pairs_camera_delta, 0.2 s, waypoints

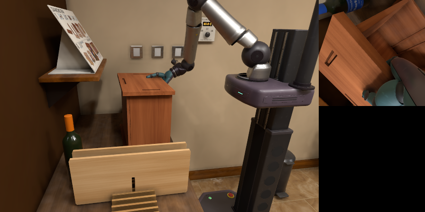R -62 -148 1140, -93 -2 -37, -21 84 50, 11, tips 19 36 123, 21 63 126, 6 61 125, -13 57 120, -27 55 109. Base. Camera 631, 2 -93 -37

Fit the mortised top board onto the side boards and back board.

position x=+0 y=+8 z=+0 rotation rx=-0.1 ry=-0.4 rz=-0.2 grip=-11 thumb thumb_x=-3 thumb_y=+38 thumb_z=-22 index index_x=+0 index_y=-23 index_z=-9 middle middle_x=+0 middle_y=-14 middle_z=-7 ring ring_x=+1 ring_y=-4 ring_z=-1 little little_x=+0 little_y=+1 little_z=+0 | base forward=+0 left=+0 turn_left=+0.0
